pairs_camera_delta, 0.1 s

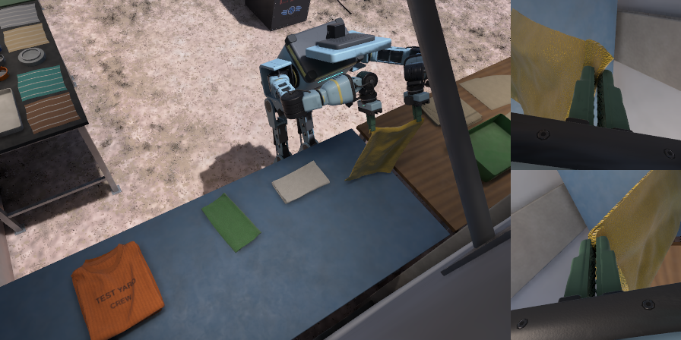R 503 -181 1468, 25 89 39, -25 -33 91, 4. L 722 -228 1515, 25 89 38, 23 33 -92, 6. Base. Camera 2323, 6 -56 -83

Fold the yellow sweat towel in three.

R: position x=+11 y=+4 z=-41 rotation rx=-6.2 ry=-2.9 rz=-4.5 grip=-2 | L: position x=+2 y=-17 z=-26 rotation rx=-6.7 ry=-3.9 rz=-4.5 grip=+2 | base forward=+0 left=+0 turn_left=+0.0
